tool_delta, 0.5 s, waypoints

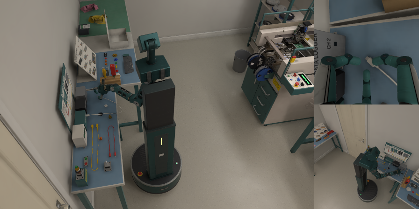R -566 1717 1623, -52 84 18, 79 55 -28, 30, tips 0 -24 137, 20 12 137, -20 12 137. Base. Camera 2606, -1 75 66, 100 1 0

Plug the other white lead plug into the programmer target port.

R500513519500500500501t500501501i501500500m499500500 B500500500
